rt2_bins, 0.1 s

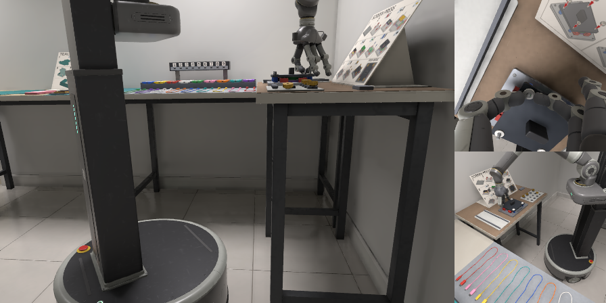R 701 -79 897, 1 -1 -100, -13 -99 0, 14, tips 0 -22 158, 30 100 174, 0 15 160, -30 105 172. Base. Camera -254 -997 909, 51 82 -26, 85 -53 -2

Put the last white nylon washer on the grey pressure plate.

0 128 128 127 128 128 128 255 128 128 128 128 128 128 128 128 128 128 128 128 128 128 128
